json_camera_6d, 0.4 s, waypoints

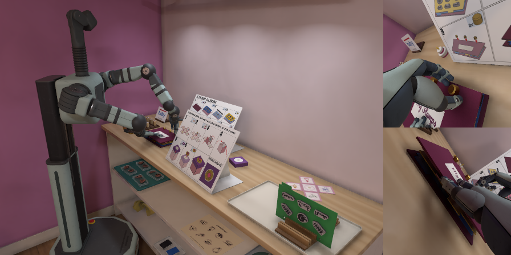R -264 103 1741, 13 87 47, 64 -44 63, 41, tips 58 73 73, 29 123 78, 5 132 82, -20 125 78. L -100 37 1787, 0 94 34, 8 34 -94, 30, tips 12 -18 105, 19 -60 106, 5 -60 106, -8 -34 56. Base. Camera 690, 0 -94 -34
{"right": {"position": [-0.264, 0.103, 1.741], "rotation": [-0.758, -0.217, 0.615, 0.639, -0.435, 0.634], "gripper": 0.041, "thumb": [0.058, 0.073, 0.073], "index": [0.029, 0.123, 0.078], "middle": [0.005, 0.132, 0.082], "ring": [-0.020, 0.125, 0.078]}, "left": {"position": [-0.100, 0.037, 1.787], "rotation": [0.997, -0.028, 0.076, 0.081, 0.339, -0.937], "gripper": 0.030, "thumb": [0.012, -0.018, 0.105], "index": [0.019, -0.060, 0.106], "middle": [0.005, -0.060, 0.106], "ring": [-0.008, -0.034, 0.056]}, "base": [0.000, 0.000, 0.000]}

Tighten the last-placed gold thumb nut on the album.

{"right": {"position": [-0.264, 0.108, 1.741], "rotation": [-0.758, -0.217, 0.615, 0.643, -0.413, 0.645], "gripper": 0.027, "thumb": [0.057, 0.075, 0.072], "index": [0.029, 0.123, 0.078], "middle": [0.005, 0.123, 0.092], "ring": [-0.019, 0.125, 0.078]}, "left": {"position": [-0.099, 0.038, 1.787], "rotation": [0.868, -0.166, 0.469, 0.497, 0.300, -0.814], "gripper": 0.030, "thumb": [0.012, -0.018, 0.105], "index": [0.019, -0.061, 0.106], "middle": [0.005, -0.060, 0.105], "ring": [-0.008, -0.034, 0.056]}, "base": [0.000, 0.000, 0.000]}
